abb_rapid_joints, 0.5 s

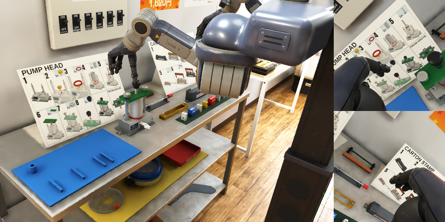R joints 75 78 -51 108 73 -96 22, 446 -353 351, 0 0 -100, 100 0 0, 96, tips 15 -12 123, 21 106 124, 4 106 125, -13 107 122, -28 104 102. L joints -64 73 67 100 -56 -84 -32, 528 71 269, 0 1 -100, -100 9 0, 96, tips 15 12 123, 24 -105 125, 6 -106 125, -10 -41 66, -22 -39 59. Torso joints 626. Base. Camera -182 752 643, 53 -71 -46, -78 -63 7
T_ROB_R: MoveAbsJ [75.2,78.1,-51.4,108.5,72.8,-96.4,22.0], vmax, fine, tool0;
T_ROB_R: g_MoveTo 96.0;
T_ROB_R: Set_thumb [14.9,-12.0,123.1];
T_ROB_R: Set_index [21.1,105.6,124.2];
T_ROB_R: Set_middle [3.9,106.3,125.3];
T_ROB_R: Set_ring [-12.5,106.7,121.6];
T_ROB_R: Set_little [-28.1,104.4,102.2];
T_ROB_L: MoveAbsJ [-63.9,73.0,66.8,100.4,-55.7,-83.5,-31.7], vmax, fine, tool0;
T_ROB_L: g_MoveTo 96.0;
T_ROB_L: Set_thumb [15.1,12.2,123.0];
T_ROB_L: Set_index [23.7,-105.1,124.5];
T_ROB_L: Set_middle [5.9,-106.0,125.3];
T_ROB_L: Set_ring [-10.3,-40.6,65.7];
T_ROB_L: Set_little [-21.6,-38.9,59.4];
Set_torso [626.2];
Set_base [0.0,0.0,0.0];

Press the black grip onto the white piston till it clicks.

Stop;
